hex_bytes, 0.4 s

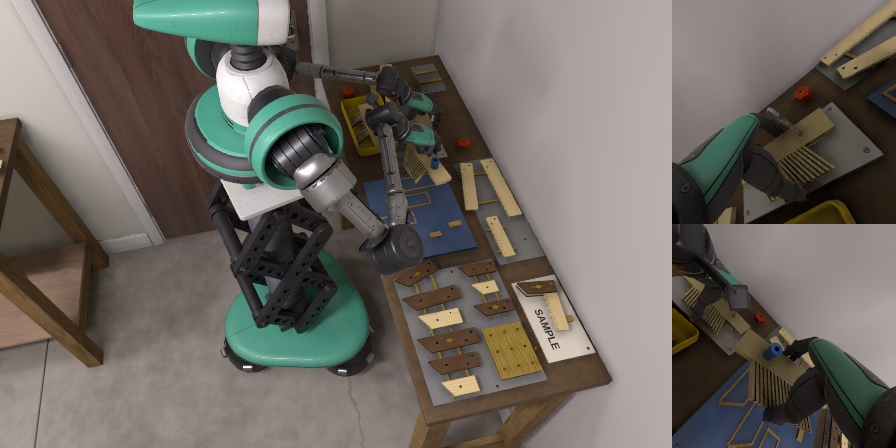R 175 1038 974, 6 100 -3, 91 -4 40, 83, tips 15 -2 124, 24 96 125, 6 96 125, -10 43 56, -22 42 51. L 212 1146 1194, 2 100 2, -98 2 -22, 89, tips 15 6 124, 23 -99 127, 7 -98 126, -10 -43 56, -22 -41 51. Base. Camera 2033, -3 81 59, 100 4 0

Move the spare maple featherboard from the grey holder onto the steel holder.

8008008008008008004B88008008008008008008008008008008008008008008007F68036FC8008008000008008467F380C7AE7E17F57A780180581D844802811854800800800
